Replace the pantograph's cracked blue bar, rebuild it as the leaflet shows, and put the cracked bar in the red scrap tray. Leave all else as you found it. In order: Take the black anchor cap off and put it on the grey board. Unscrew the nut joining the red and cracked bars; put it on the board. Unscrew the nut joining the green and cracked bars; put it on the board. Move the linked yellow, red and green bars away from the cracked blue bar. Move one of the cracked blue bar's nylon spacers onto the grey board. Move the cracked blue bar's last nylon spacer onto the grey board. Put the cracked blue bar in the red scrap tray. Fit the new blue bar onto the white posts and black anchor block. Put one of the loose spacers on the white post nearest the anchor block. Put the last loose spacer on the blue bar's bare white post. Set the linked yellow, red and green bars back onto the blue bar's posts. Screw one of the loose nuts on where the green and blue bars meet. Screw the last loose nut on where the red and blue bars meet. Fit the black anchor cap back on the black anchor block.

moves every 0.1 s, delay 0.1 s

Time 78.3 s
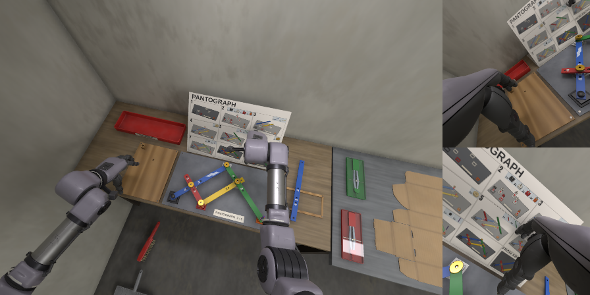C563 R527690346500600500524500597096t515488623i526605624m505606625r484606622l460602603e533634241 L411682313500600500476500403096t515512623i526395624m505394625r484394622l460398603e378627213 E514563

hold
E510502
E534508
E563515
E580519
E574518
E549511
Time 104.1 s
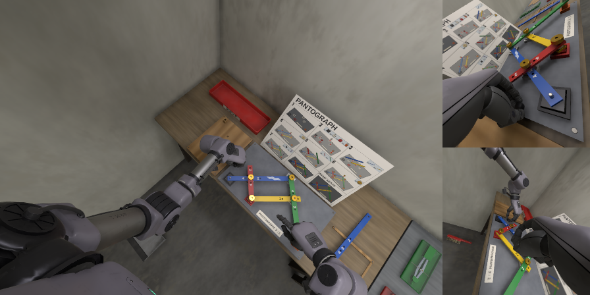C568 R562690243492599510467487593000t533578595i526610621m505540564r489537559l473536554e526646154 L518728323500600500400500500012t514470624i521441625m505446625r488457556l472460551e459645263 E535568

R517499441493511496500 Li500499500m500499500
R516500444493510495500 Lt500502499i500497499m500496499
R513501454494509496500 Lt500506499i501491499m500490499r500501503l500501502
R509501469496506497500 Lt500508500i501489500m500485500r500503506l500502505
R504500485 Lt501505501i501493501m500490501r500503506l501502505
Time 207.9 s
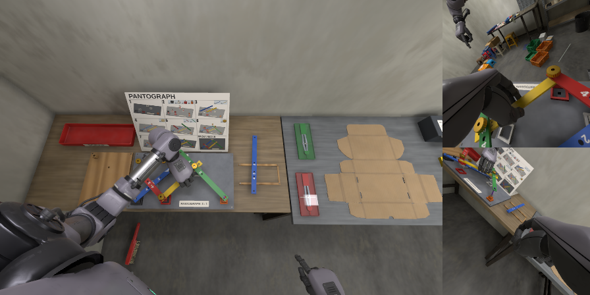C568 R569694216500600500482500598000t533578595i526610621m505540564r489537559l473536554e538632123 L457715300493600495436499577016t515467624i522436626m505437625r488439622l470442609e413650255 E535568

L506474500t506459477m500511495
L512479500
L524488499
L534495497
L544501496
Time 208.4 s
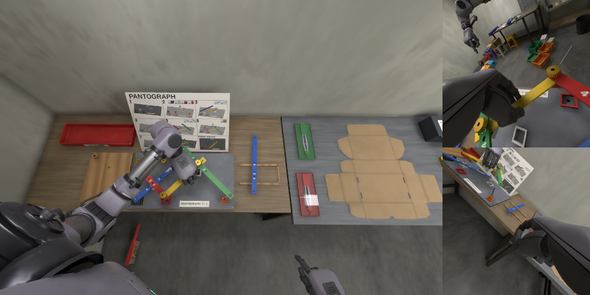C568 R566693215500600500482500598000t533578595i526610621m505540564r489537559l473536554e535631122 L464704299493600494436500577016t515467624i522436626m505437625r488439622l470442609e415650254 E535568

L549503497
L547506497t505460478i498528488m500511496
L541509497
L532517497
L523525499
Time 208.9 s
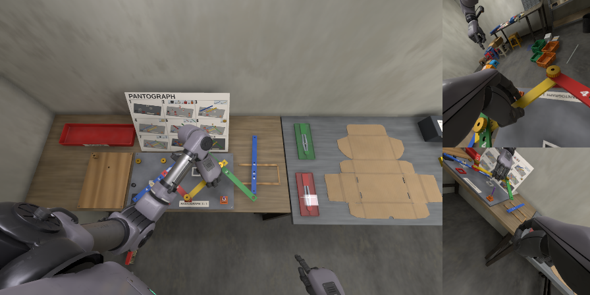C568 R569694216500600500482500598000t533578595i526610621m505540564r489537559l473536554e538632123 L487708298493600494436500577016t515467624i522436626m505437625r488439622l470442609e440653252 E535568

L511534500t505461479
L504538500500500500500
L500534499t505462480i498527488m500510496
L500525500
L500516501
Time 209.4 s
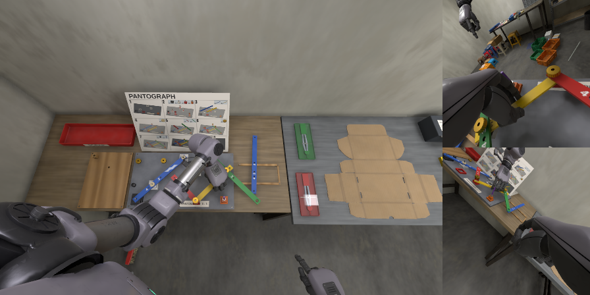C568 R566693215500600500482500598000t533578595i526610621m505540564r489537559l473536554e535631122 L489724297492599494437500577016t515467624i522436626m505437625r488439622l470442609e446651254 E535568

L500510500t503470487i498521492m500508497r500506498
L500505500t501489497i499507498m500503499r500502499
Lt500500499i500499500m500499500r500499500
Lt500500499l500499500
Li500499500m500499500r500499500l500498500
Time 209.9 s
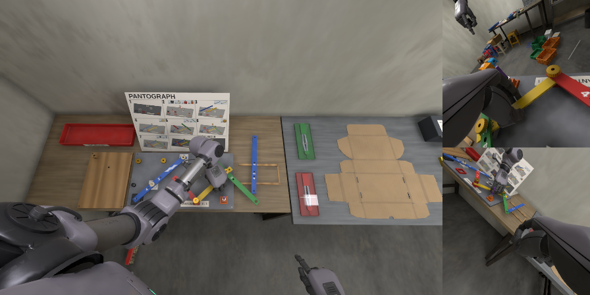C568 R569694216500600500482500598000t533578595i526610621m505540564r489537559l473536554e538632123 L491729298493600494437500577019t515470624i522435626m505436625r488438622l470442609e449652256 E535568

Lt500499500i500499500m500499500r500499500
L500500500t500502500i500497500m500497500r500497500l499496500
Lt500507500i501494499m500494500r499493500l498492500
Lt500511500i501493499m500491500r499491500l498489500
Lt500508501i500496500m500494500l498491500
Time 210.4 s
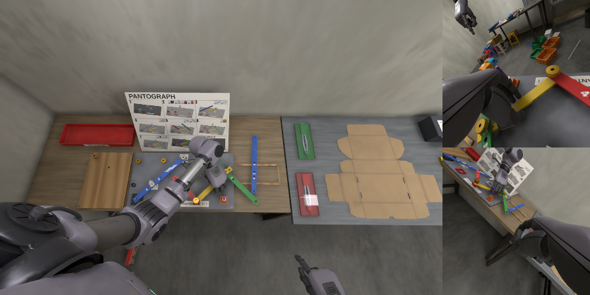C568 R566693215500600500482500598000t533578595i526610621m505540564r489537559l473536554e535631122 L488728297493600494437500577029t515474624i523430625m505431625r487432622l468434610e446651255 E535568

Lt500503501i500499500m500498500l499494500
hold
Lm500501500
Lt500499500
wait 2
L500490500
L500480500
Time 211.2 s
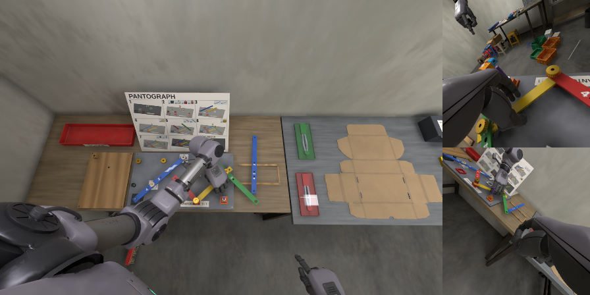C568 R566693215500600500482500598000t533578595i526610621m505540564r489537559l473536554e535631122 L488728297493600494437500577036t515479625i523428625m505428625r487427622l466427610e446651255 E535568

L500473500
L500473500
L500483500
L500494500
hold
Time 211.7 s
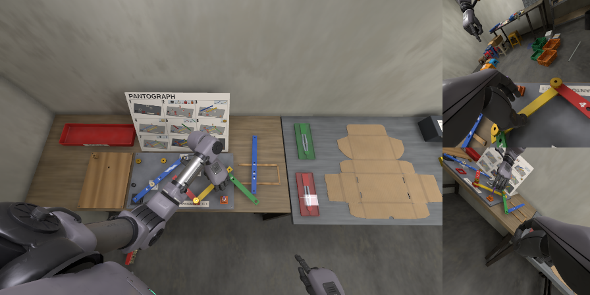C568 R566693215500600500482500598000t533578595i526610621m505540564r489537559l473536554e535631122 L489717297493600494437500577036t515479625i523428625m505428625r487427622l466427610e445652252 E535568

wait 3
Lt500501500i500498501m500501500
Lt500508501i501491502m500510494r500505498l500501500
Lt500520501i502479502m500525477r502522485l503515496
Lt500528499i503473499m500525462r502533463l506532480
Lt500525497i502479497m500516460r501525455l506532462
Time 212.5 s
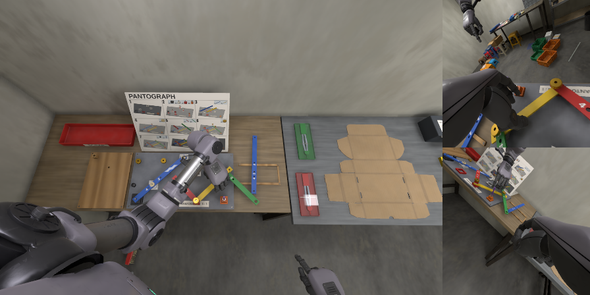C568 R566693215500600500482500598000t533578595i526610621m505540564r489537559l473536554e535631122 L489717297493600494437500577044t515487626i524417628m505441617r488436618l467431609e445652252 E535568

Li501489497m500506476r500509463l503518458
Lm500500488r500501483l501505474
Lm500500495r500500494l500499489
Lr500499497l500500496
Lr500499497l500499497
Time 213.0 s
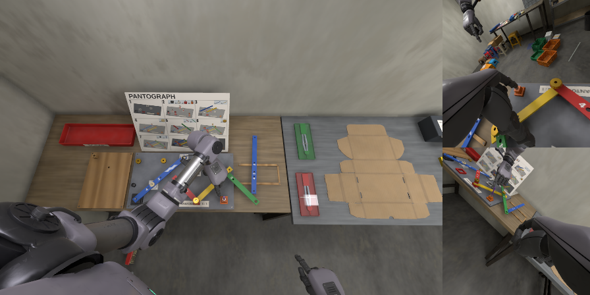C568 R566693215500600500482500598000t533578595i526610621m505540564r489537559l473536554e535631122 L488717297493600494437500577070t515512623i526398625m505456575r489461569l473463562e445652252 E535568

hold
Lt500498501i500499500
L498497502t500491501i500503500
L495492505t500487501i499506500
L485492514501499499500t500487500i499509500
L474496525502498499500t500489495i499509500
